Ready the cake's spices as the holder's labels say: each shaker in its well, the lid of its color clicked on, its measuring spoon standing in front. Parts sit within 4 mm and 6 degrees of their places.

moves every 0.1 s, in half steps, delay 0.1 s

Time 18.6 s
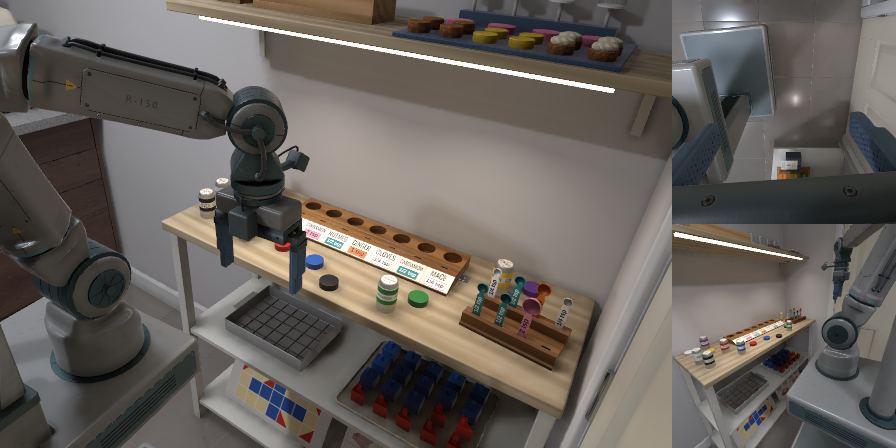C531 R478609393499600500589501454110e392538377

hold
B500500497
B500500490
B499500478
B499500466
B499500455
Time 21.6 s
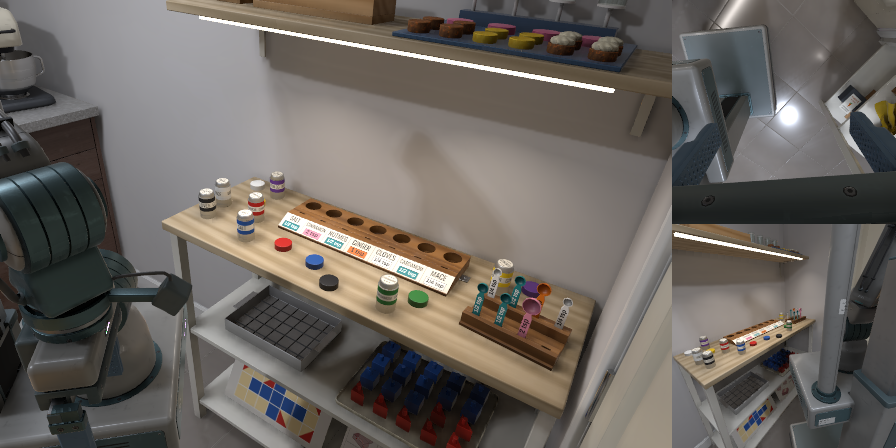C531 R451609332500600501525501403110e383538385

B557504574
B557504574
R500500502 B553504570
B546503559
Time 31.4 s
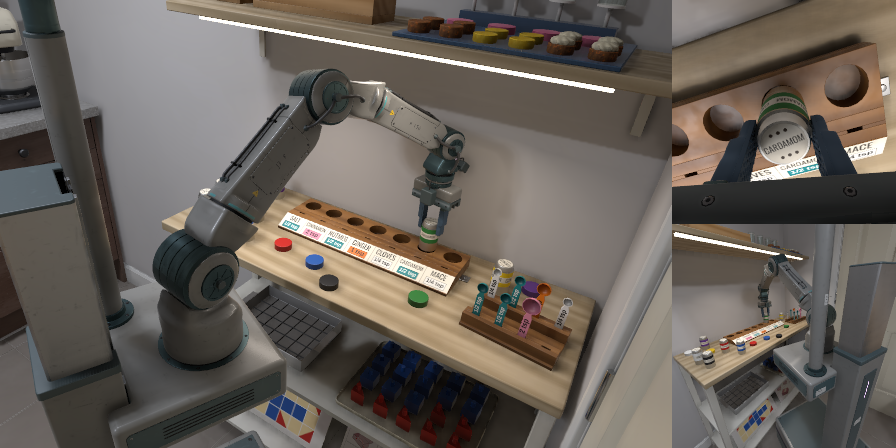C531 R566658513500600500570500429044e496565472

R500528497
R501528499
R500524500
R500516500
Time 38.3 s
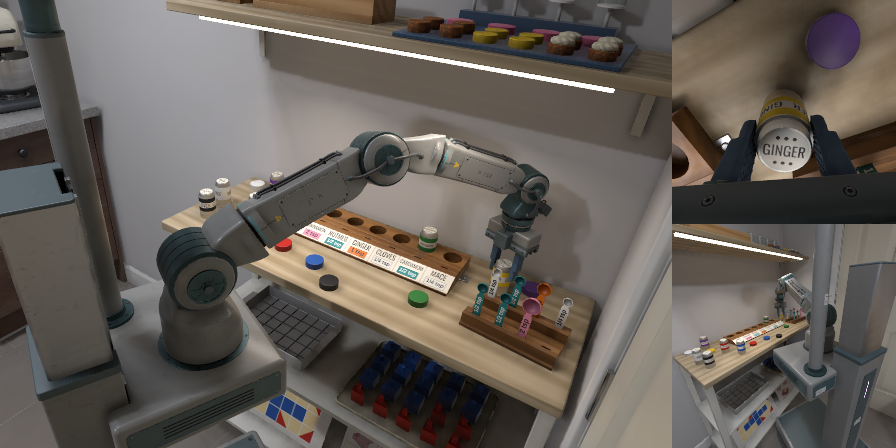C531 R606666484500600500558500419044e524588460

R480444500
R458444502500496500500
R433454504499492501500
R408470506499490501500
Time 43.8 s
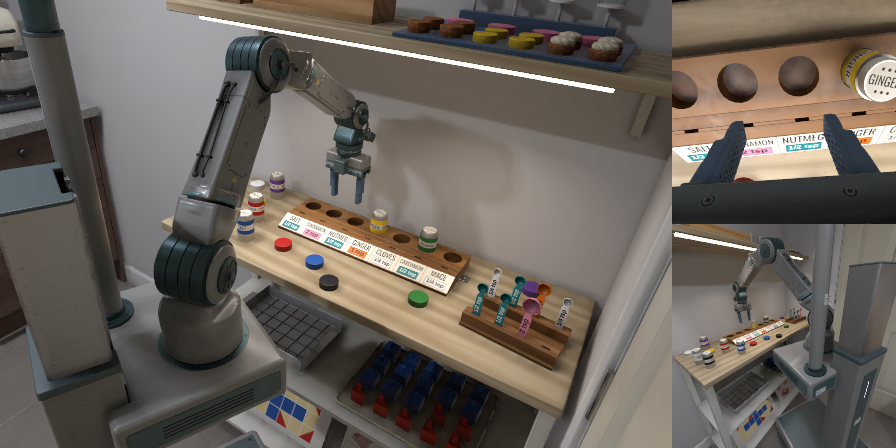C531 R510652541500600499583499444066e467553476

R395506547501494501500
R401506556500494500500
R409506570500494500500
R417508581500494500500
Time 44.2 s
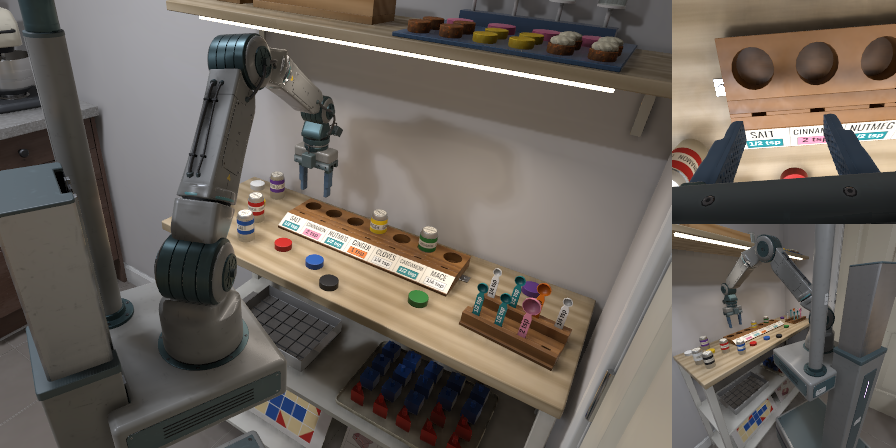C531 R489653550501600500585499447066e458553479

R429506590
R433506594500496500500e473556558
R436506597501494501500e474564559
R438508597501494501500
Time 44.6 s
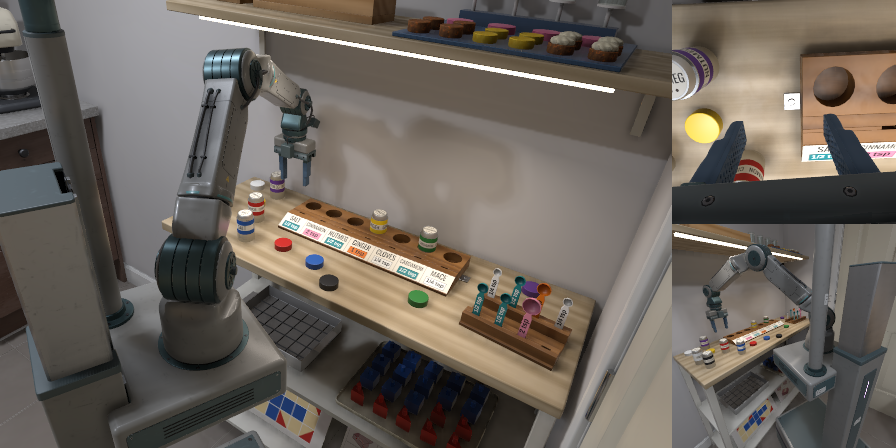C531 R474654568501600499587499450066e452561489

R444506591500496500500
R450504580500496500500
R463504559
R478502538
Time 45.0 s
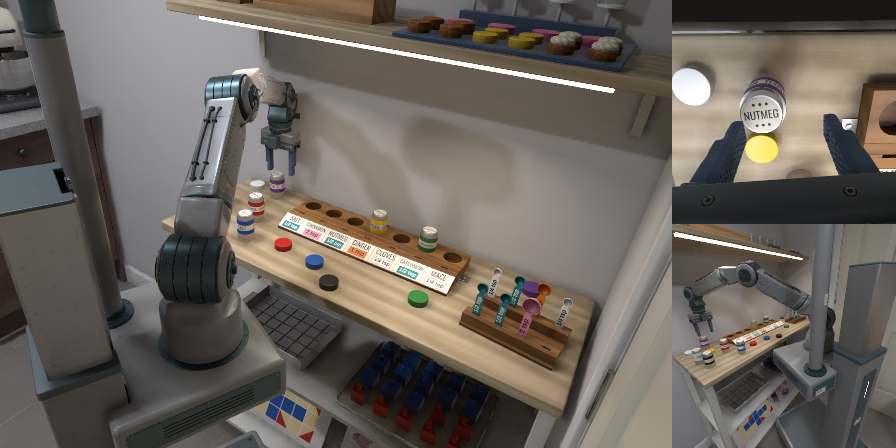C531 R463655586500600499588499453066e449577500

R491500517
R497498506
hold
hold
hold
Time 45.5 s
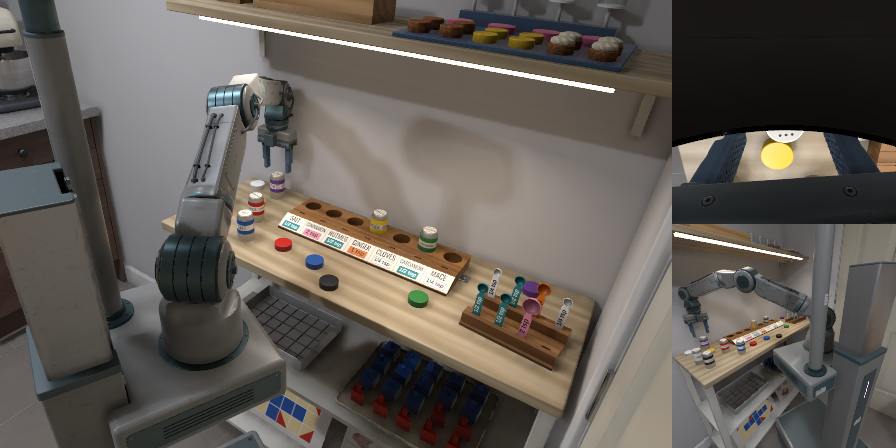C531 R461656589500600499588500453066e449583504

R499520496
R497540494
R497552494
R499546499
R500534500
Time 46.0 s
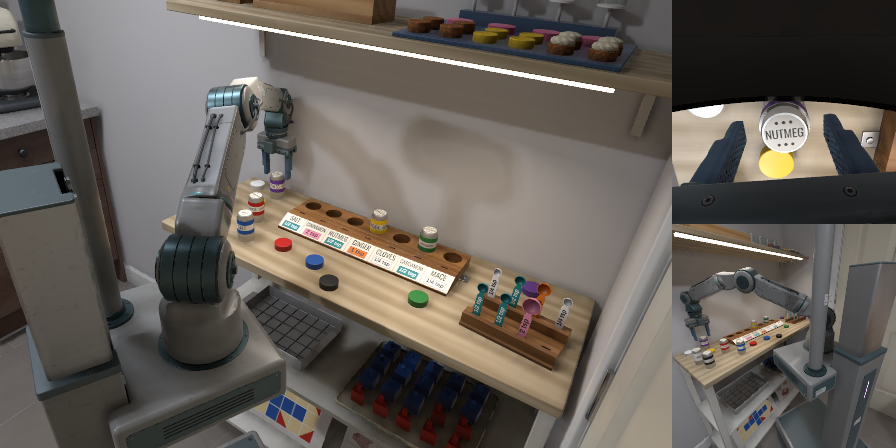C531 R461662589500600499588500453066e448583504

R500520500
hold
R501502499
hold
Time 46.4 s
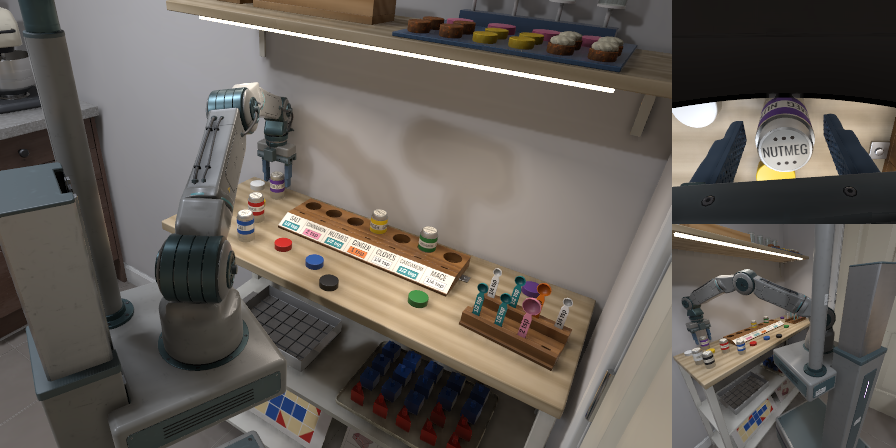C531 R461667589500600499588500453066e448585505

R500500500500500500460
R500500500500500500460
R499500499500500500460
R500500500500500500490
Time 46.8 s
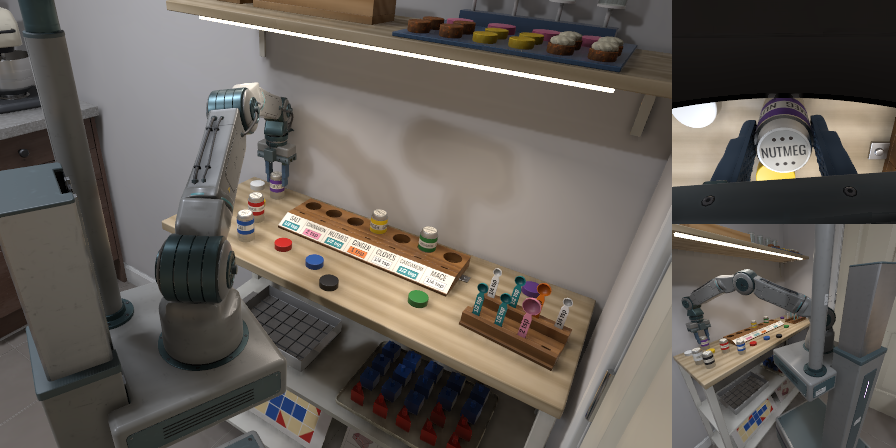C531 R461667589500600500588500453044e448585505

R500494500500500500490
R500482500500500500490
R509470492
R524462479
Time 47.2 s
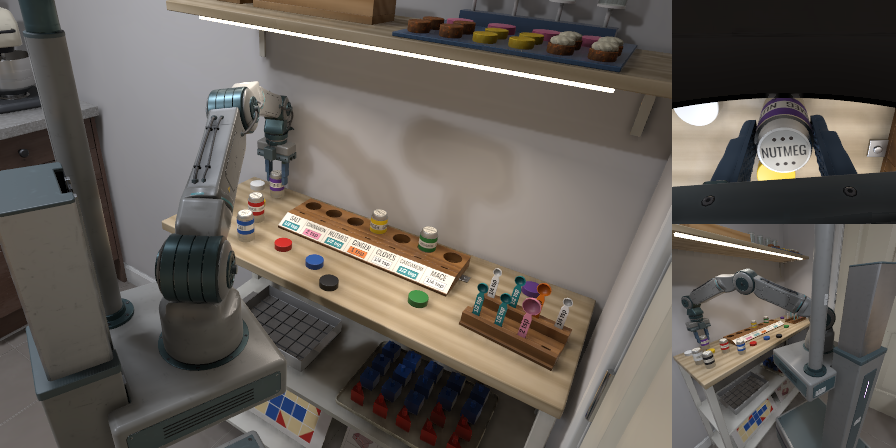C531 R461665589500600500588500453044e448585505

R548462464500502500500
R570462448
R584466434500504500500
R590468429
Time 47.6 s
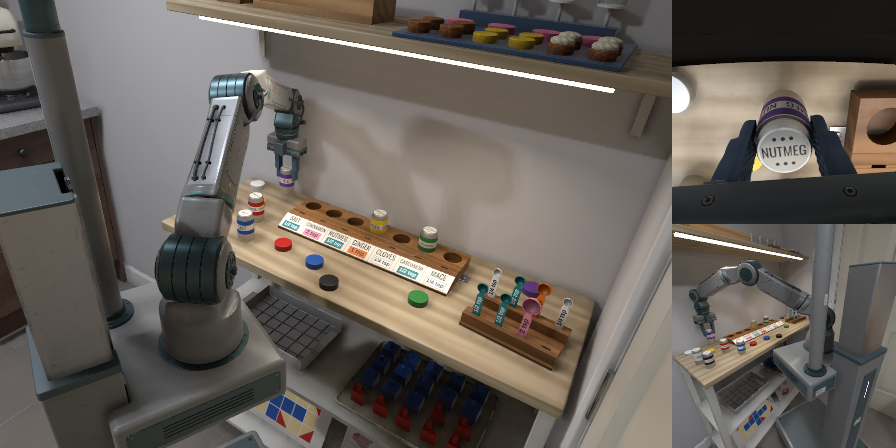C531 R471658581500600500588500452044e451576500

R591474427500504500500
R591480427
R591488427499504499500e529464463
R591496427e530472468
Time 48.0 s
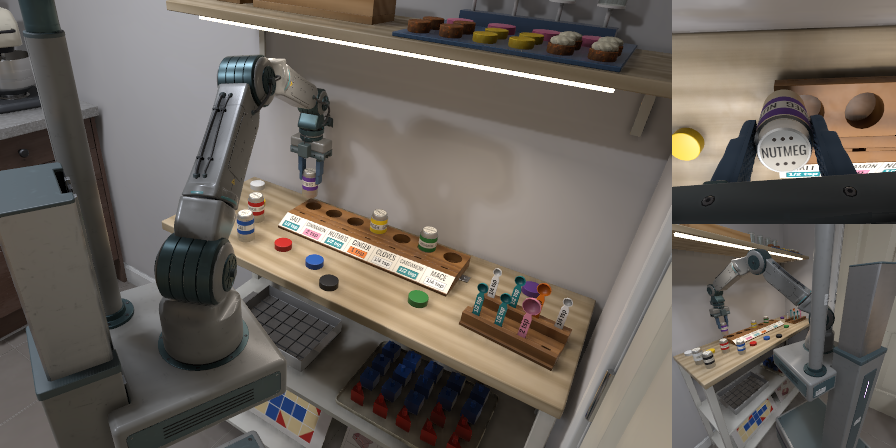C531 R490653566500600500587500450044e459564490

R593504429500504500500e536478471
R594510427500504500500
R588512430
R578512437499502501500
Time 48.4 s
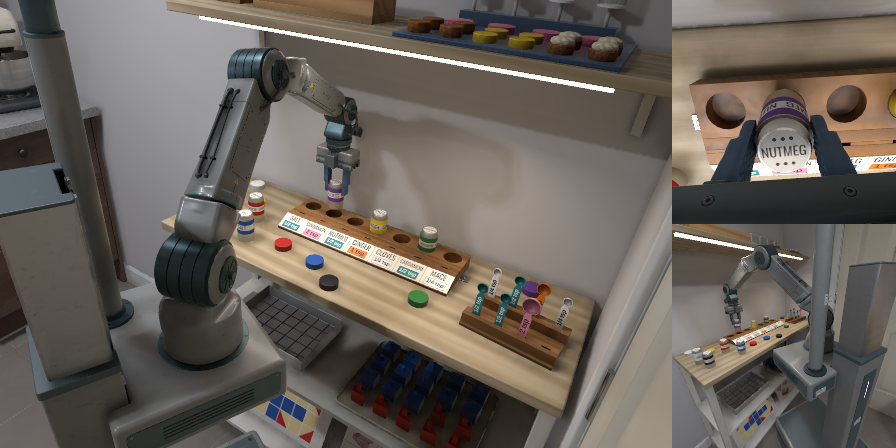C531 R508654552500600500585500448044e466559484

R564510448
R546508464500502500500
R523504480
R507500493
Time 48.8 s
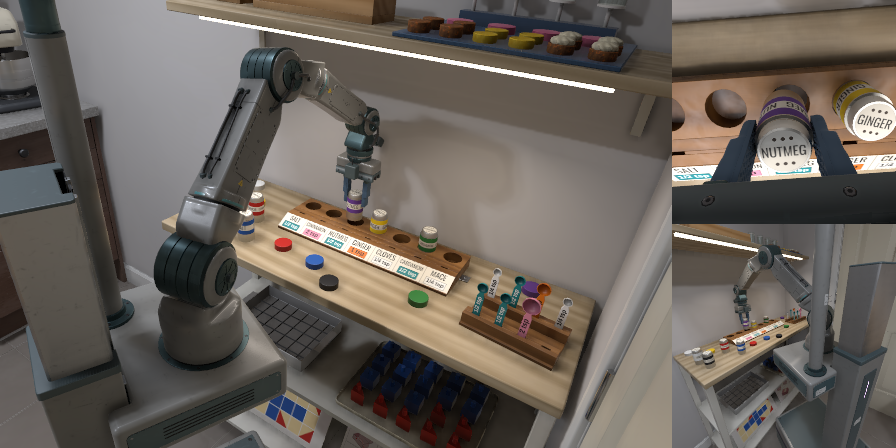C531 R520656543500600500585500447044e472558480

R501500499
hold
R500500500
hold
R501504501
R501512501
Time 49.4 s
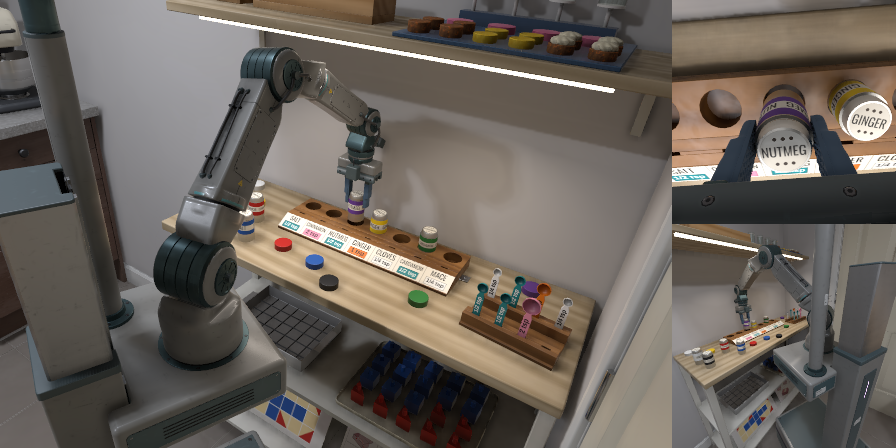C531 R520657542500600500585500447044e473558480

R500522500
R500526500
R500528500
R500528500
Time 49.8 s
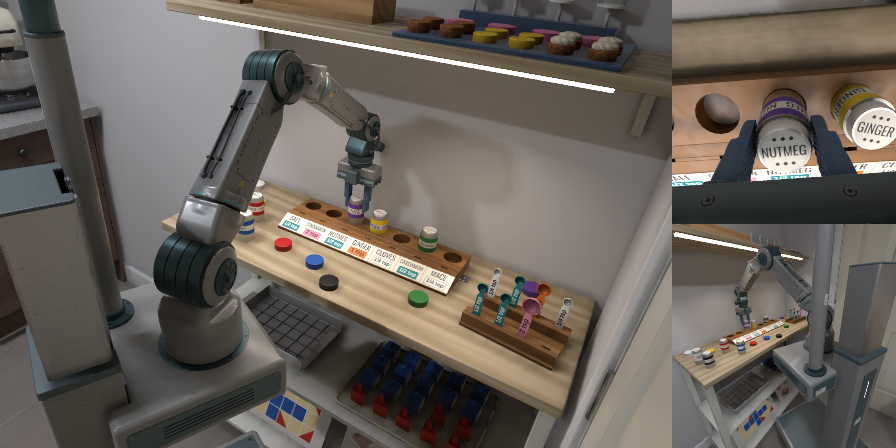C531 R521660542500600500585500447044e474559481

R501522499
R500514497
R501506499
R500502500
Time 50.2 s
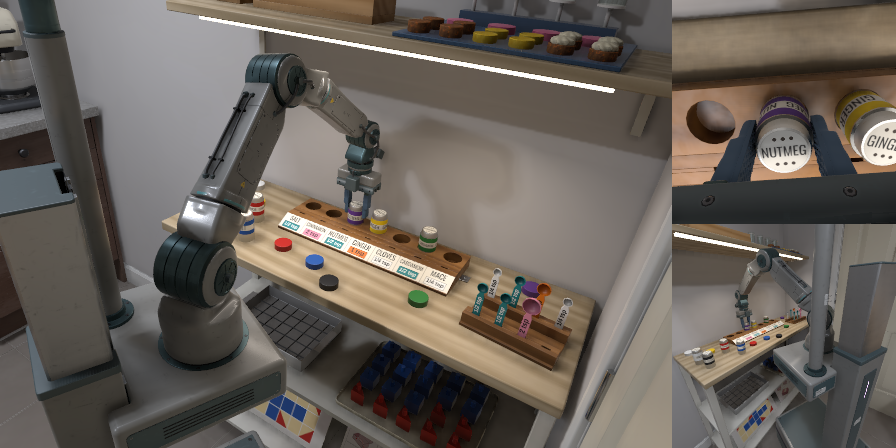C531 R521665542500600500585500447044e474561482

hold
hold
R500502500500500500512
hold
hold
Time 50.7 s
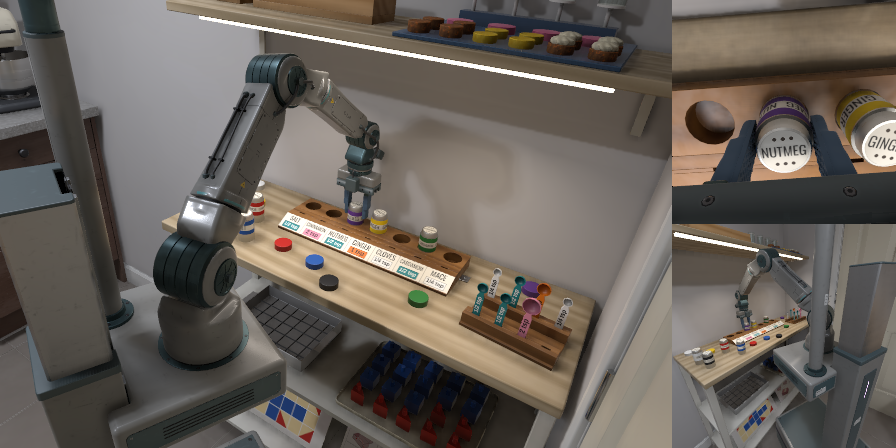C531 R521665542500600500585500447048e475561483

hold
R500492500
R500480500
R500466500
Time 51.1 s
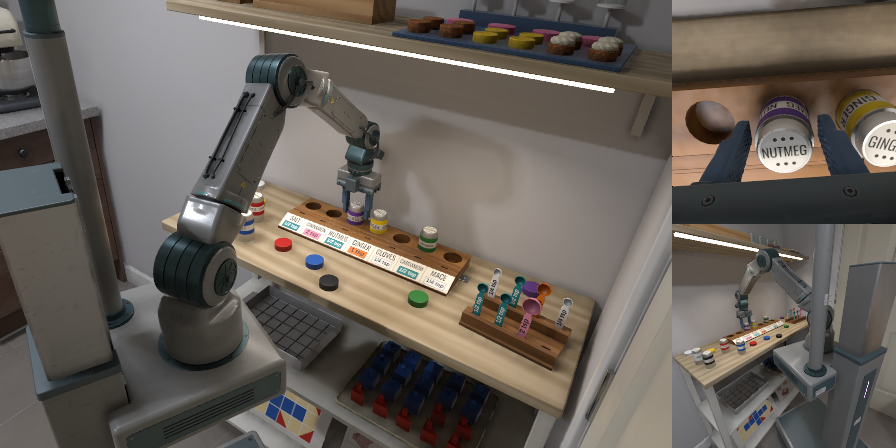C531 R521665542500600500585500447056e475561483

R500454500
R490450496
R473452490500498500500
R445462481500494500510
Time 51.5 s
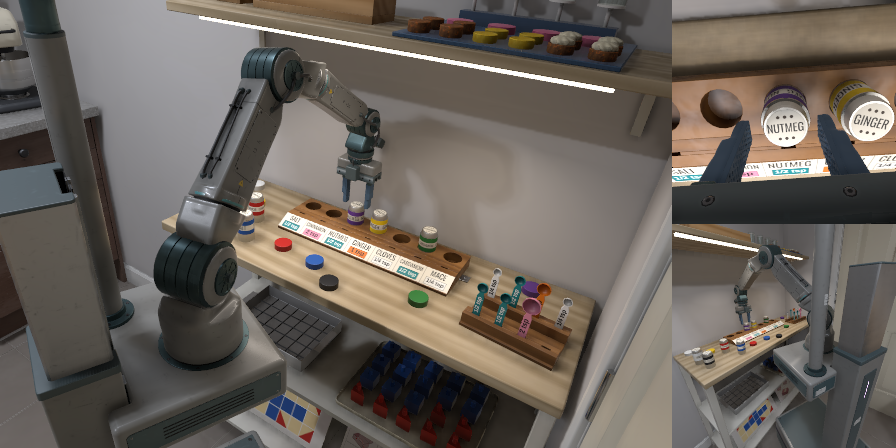C531 R519656542500600500585500447056e473558480

R415476474500488500500
R394492467500486500500
R387502465500486500500e441460460
R386506472500486500500
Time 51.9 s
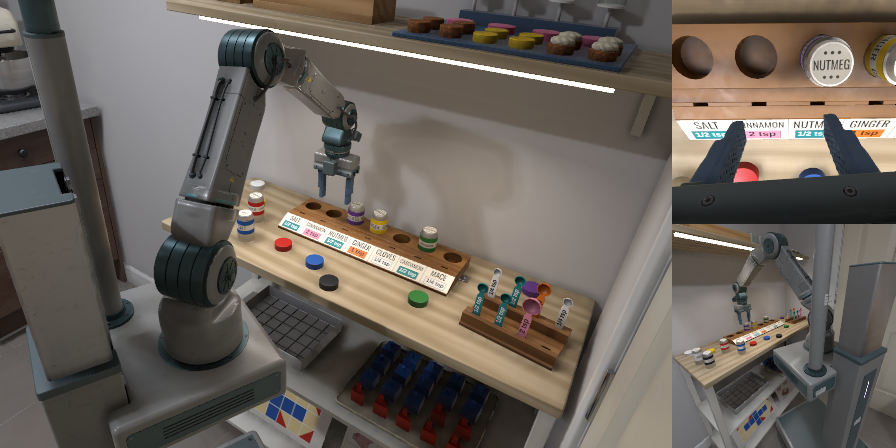C531 R502652536500600500589500454066e465549472

R386506486499486501500
R387506508499486501500
R391508526500486500500
R391508543500486500500
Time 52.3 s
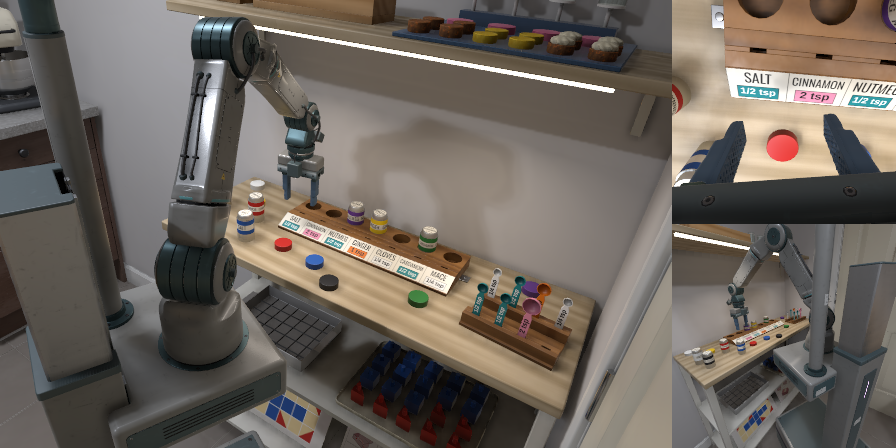C531 R480653535500600500593500463066e455545467

R396508554500486500500
R403506561500486500500
R412506559500488500500
R427504549499490501500
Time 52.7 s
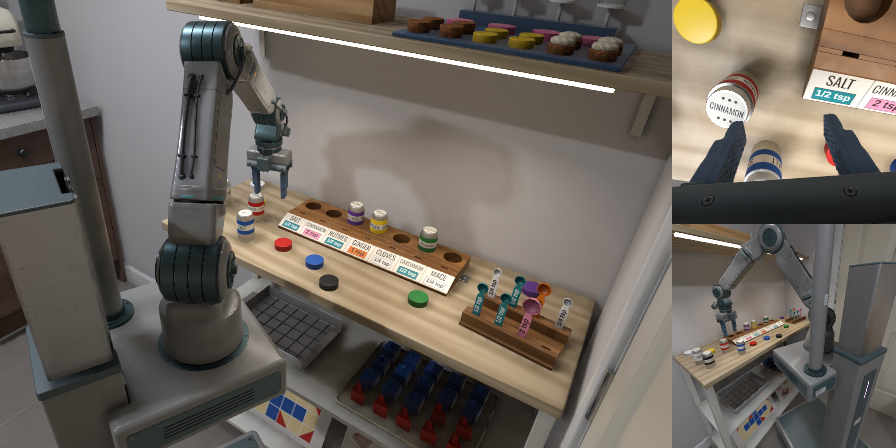C531 R459654545501600500596499472066e448547472

R452504534
R474502520
R490500507
hold
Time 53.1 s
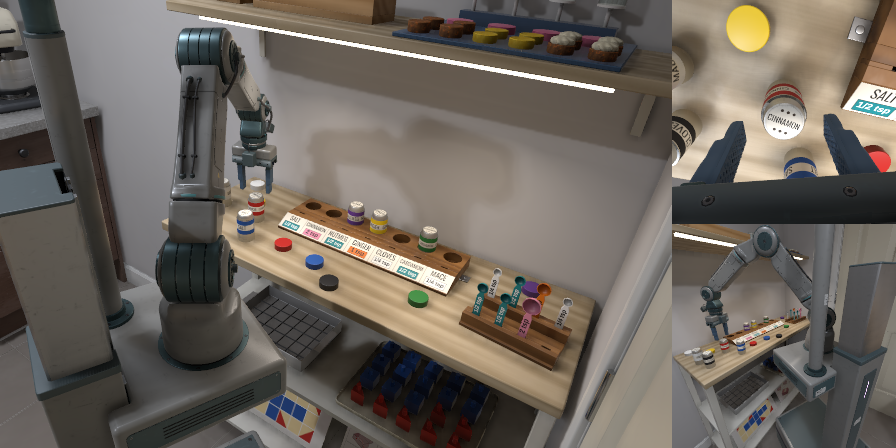C531 R450655552500600499597500475066e444551477

hold
hold
R500520497
R501542496
R503554497
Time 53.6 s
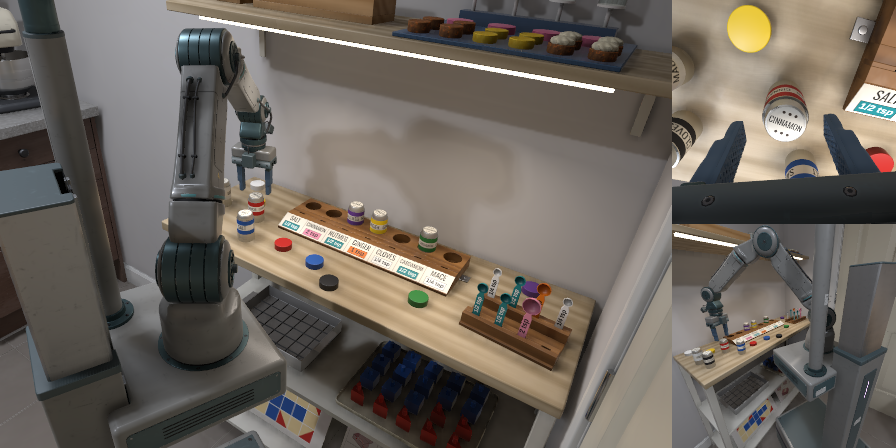C531 R450658551500600499597500475066e444551477

R503548500
R501536499
R500522500
R500508500
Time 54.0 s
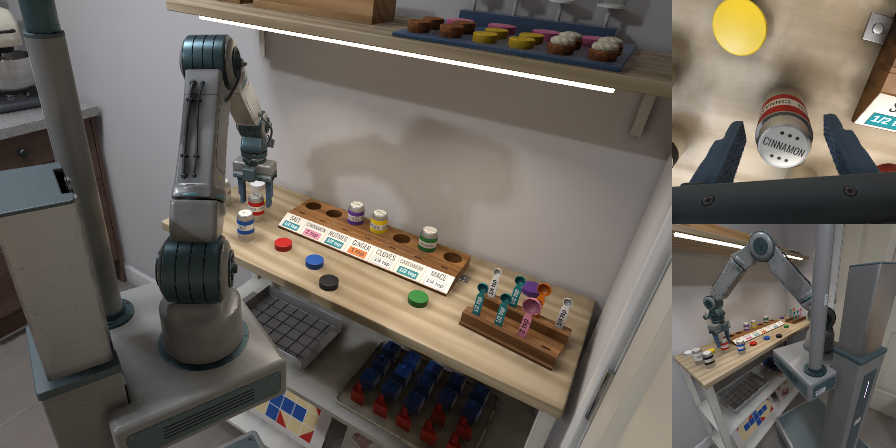C531 R450666551500600499597500475066e444554481

hold
hold
R500500500501500499460
R500500500500500500460
R500500500500500500460
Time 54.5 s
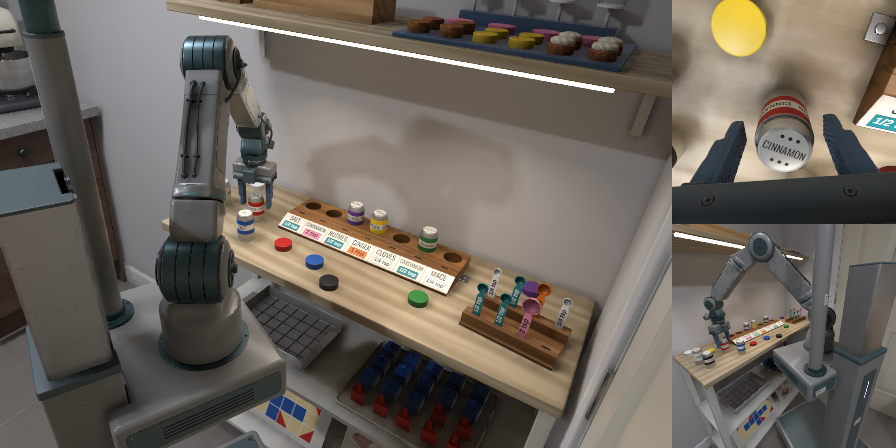C531 R450667551500600500597500475052e444555482

R501500499500500500490
R501498499500500500490
R500488500500500500490
R501474501
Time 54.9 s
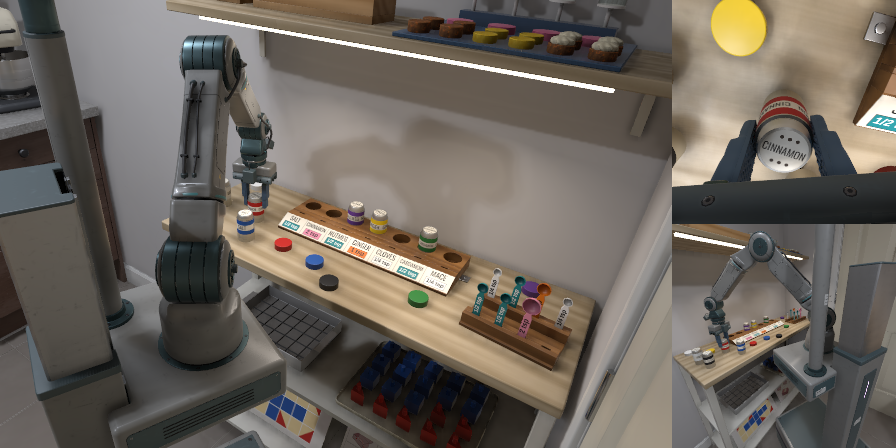C531 R450667551500600500597500475044e444555482

R511460500
R527452499500504500500e503484480
R555450499500508500500
R578454499500510500500
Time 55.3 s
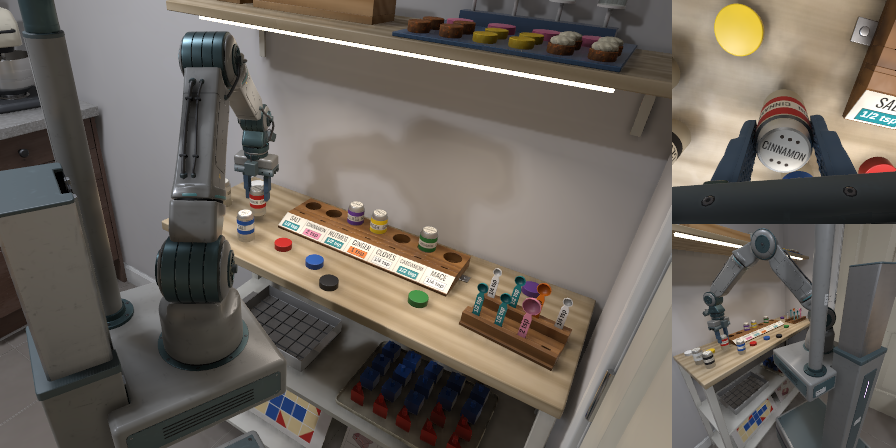C531 R453660551500600500597500474044e444552479

R598462499500512500500
R603474499500514500500
R606486499500514500500
R609496502500514500500
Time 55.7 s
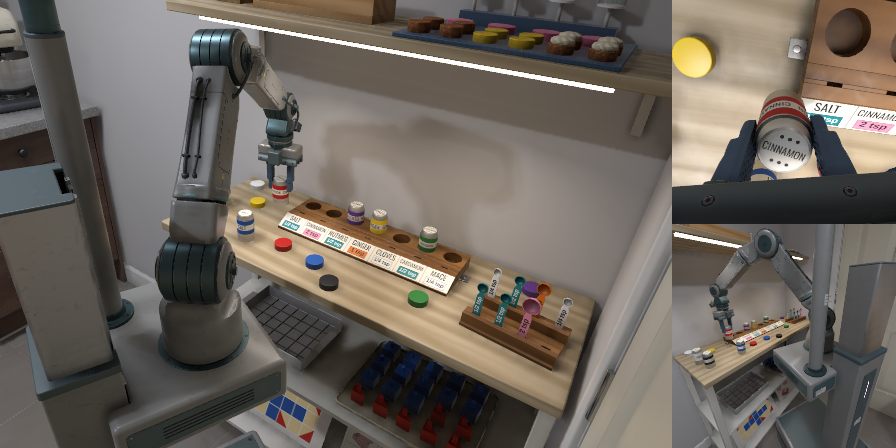C531 R470652551500600500594500466044e451551477

R610506501500512500500
R606516499500512500500
R595520499501512499500
R581518499501510499500
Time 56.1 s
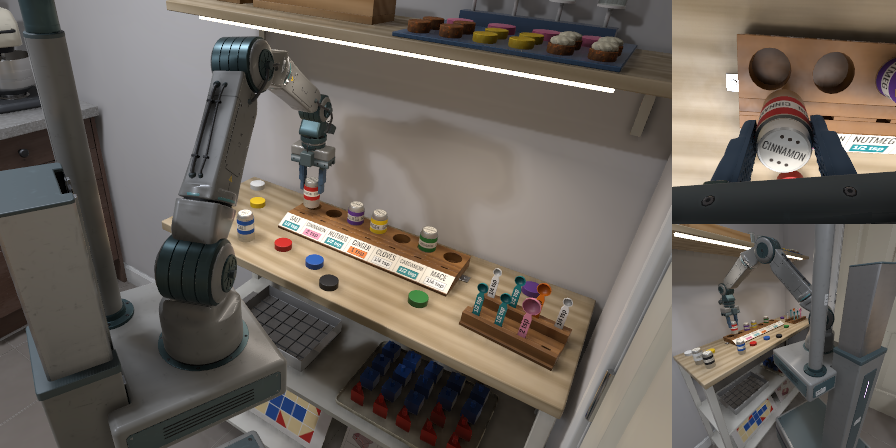C531 R492653552500600500591500458044e460555480

R558512499
R537508500500502500500
R517504500
hold
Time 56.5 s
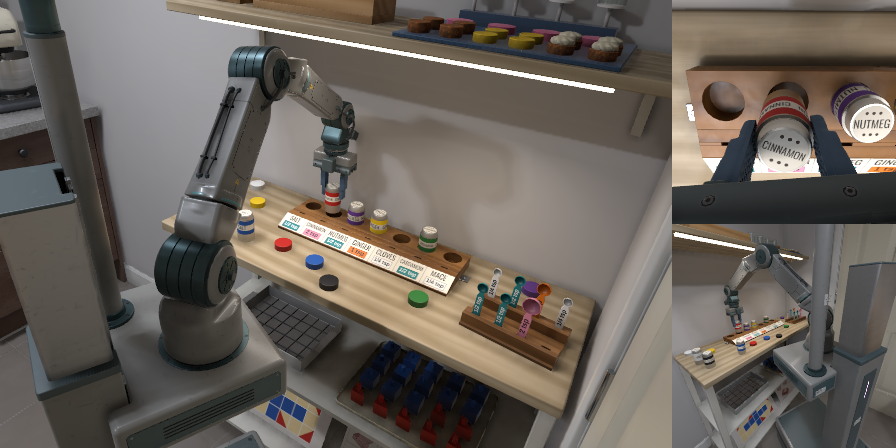C531 R505656552500600500589500454044e467558482

hold
R500498500
hold
R500502500
R500508500
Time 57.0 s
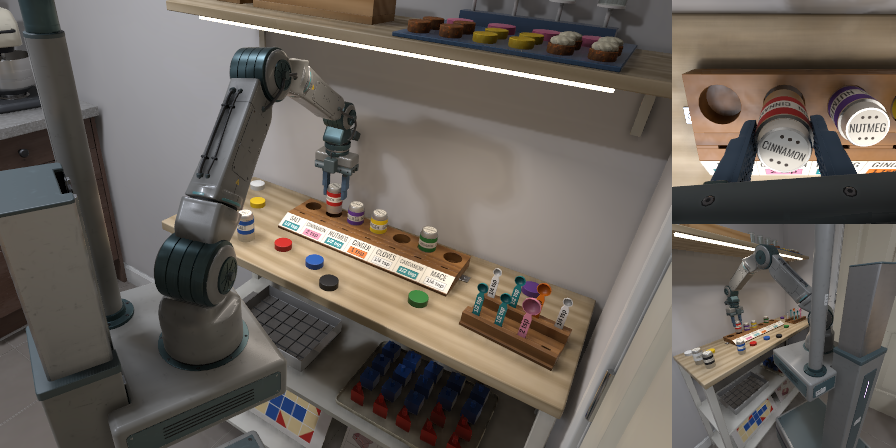C531 R505657552500600500589500454044e467559483

R500516500
R500522500
R501526499
R501528499
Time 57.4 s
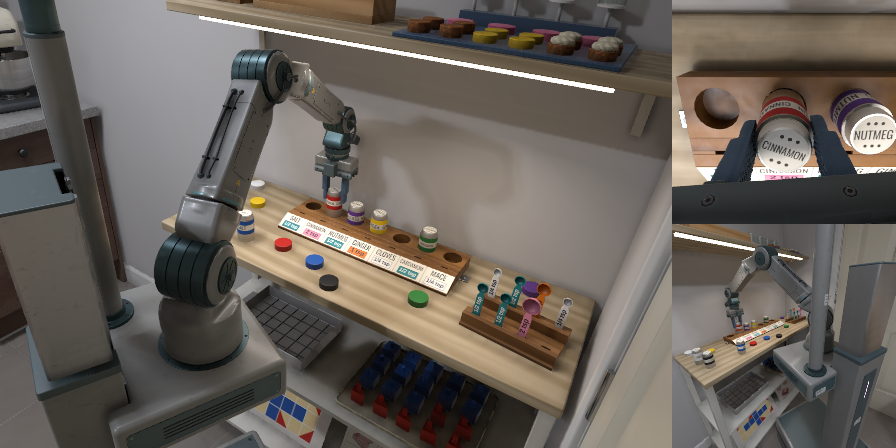C531 R505660552500600500589500454044e467560484

R500526500
R500520500
R500510500
hold
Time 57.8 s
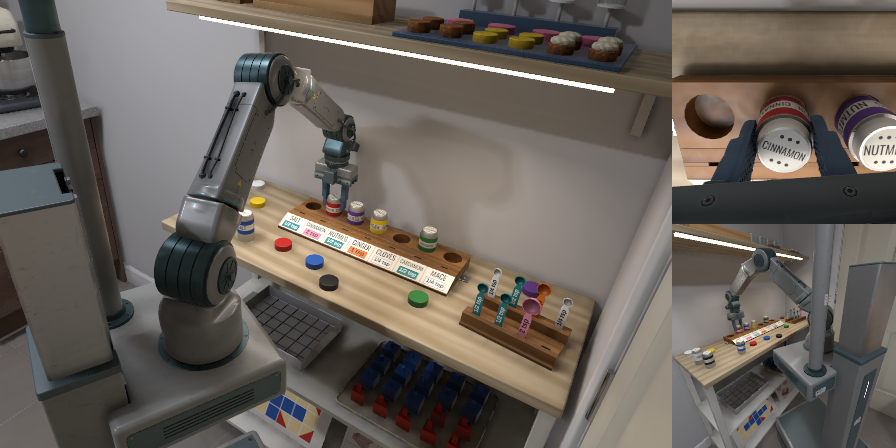C531 R505665552500600500589500453044e468562485

hold
R500500500500500500512
hold
hold
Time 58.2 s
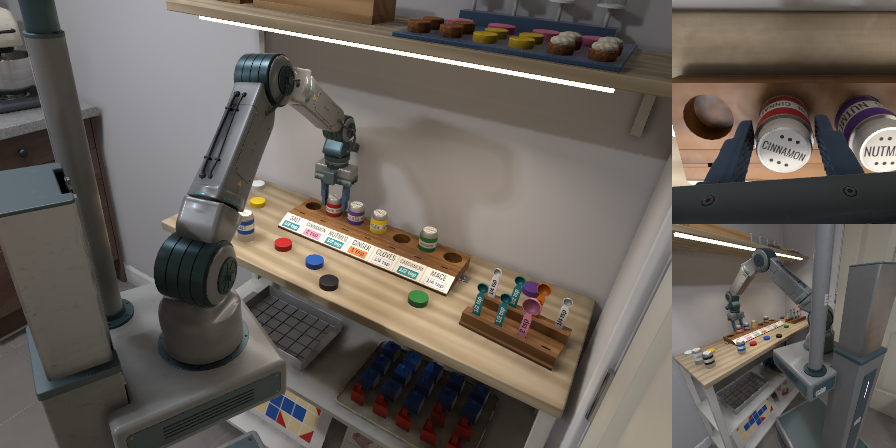C531 R506665552500600500589500453056e468562486

hold
R500498500
R500488500
R500474500
R500460500
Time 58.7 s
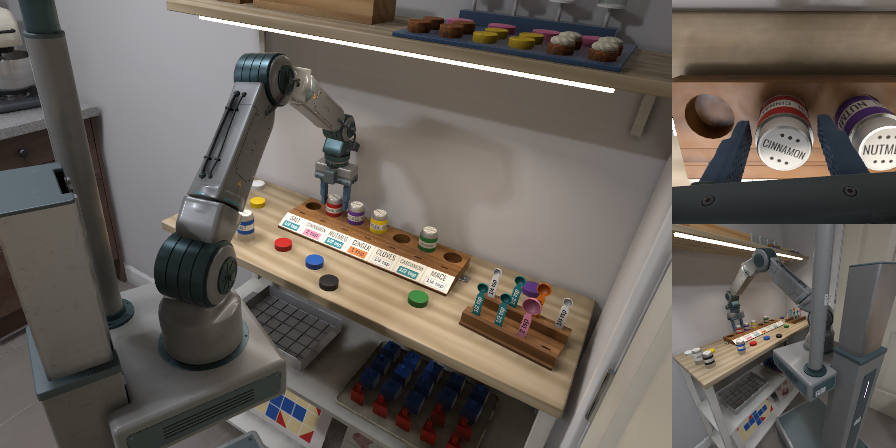C531 R506664552500600500589500453056e468562485

R497452497
R485452493e478476483
R465456487500498500510e469470477
R435470477500492500500
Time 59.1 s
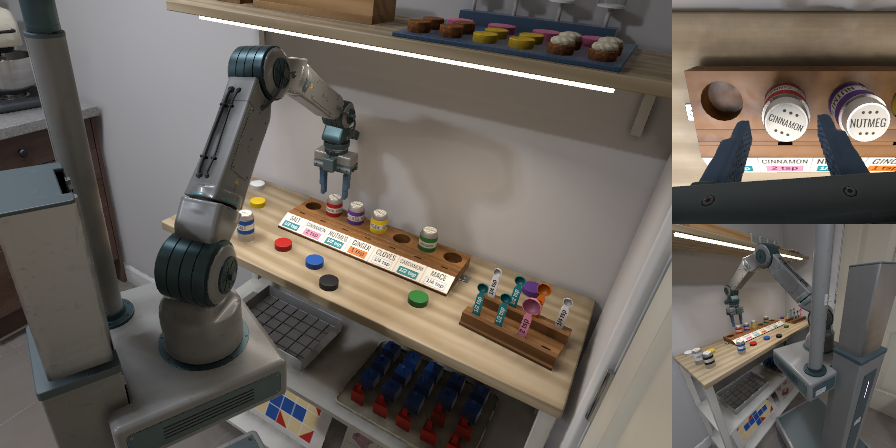C531 R504655551500600500589500453056e466558482

R413482468500488500500
R398494462500486500500
R393500462500486500500
R394506464499486501500
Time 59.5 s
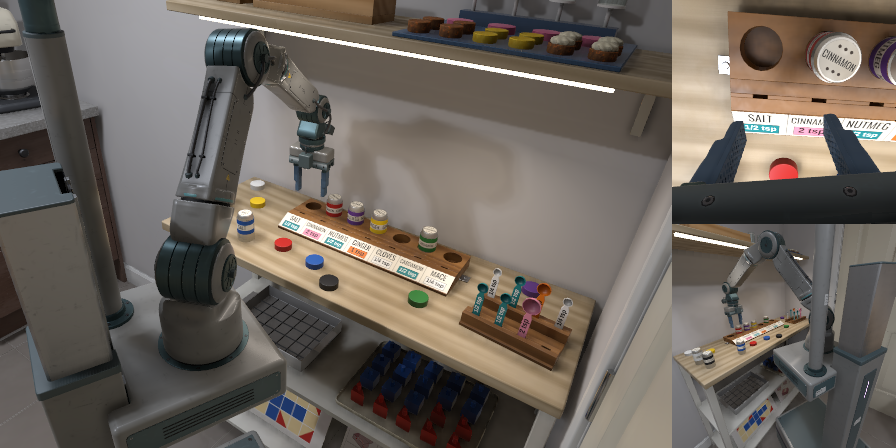C531 R486652545500600501592500461066e458550475

R393506468499486501500
R390506476500486500500
R388504486500486500500
R388506500500486500500
